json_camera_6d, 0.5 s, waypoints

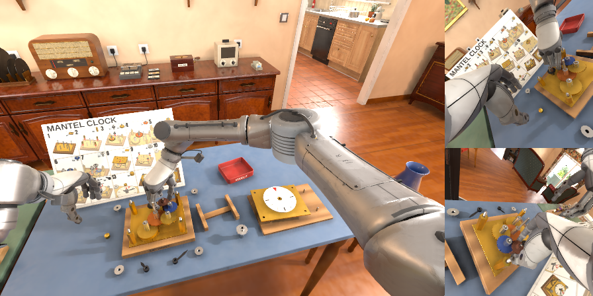R -192 175 709, -2 81 59, -66 43 -61, 18, tips 15 27 134, 16 76 136, 7 47 80, -11 44 71. L -360 157 580, -1 79 61, -6 61 -79, 60, tips 12 -12 134, 25 -89 136, 6 -89 136, -11 -89 131. Base. Camera 638, 0 -79 -61
{"right": {"position": [-0.192, 0.175, 0.709], "rotation": [0.747, 0.407, -0.526, -0.664, 0.428, -0.613], "gripper": 0.018, "thumb": [0.015, 0.027, 0.134], "index": [0.016, 0.076, 0.136], "middle": [0.007, 0.047, 0.080], "ring": [-0.011, 0.044, 0.071]}, "left": {"position": [-0.360, 0.157, 0.580], "rotation": [0.998, 0.044, -0.048, -0.065, 0.609, -0.790], "gripper": 0.060, "thumb": [0.012, -0.012, 0.134], "index": [0.025, -0.089, 0.136], "middle": [0.006, -0.089, 0.136], "ring": [-0.011, -0.089, 0.131]}, "base": [0.000, 0.000, 0.000]}

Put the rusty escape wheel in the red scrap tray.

{"right": {"position": [-0.192, 0.169, 0.704], "rotation": [0.747, 0.406, -0.526, -0.664, 0.429, -0.612], "gripper": 0.000, "thumb": [0.016, 0.046, 0.129], "index": [0.018, 0.057, 0.130], "middle": [0.007, 0.047, 0.075], "ring": [-0.011, 0.044, 0.067]}, "left": {"position": [-0.361, 0.157, 0.580], "rotation": [0.998, 0.044, -0.047, -0.065, 0.609, -0.790], "gripper": 0.061, "thumb": [0.012, -0.012, 0.134], "index": [0.025, -0.088, 0.136], "middle": [0.006, -0.090, 0.136], "ring": [-0.011, -0.089, 0.131]}, "base": [0.000, 0.000, 0.000]}
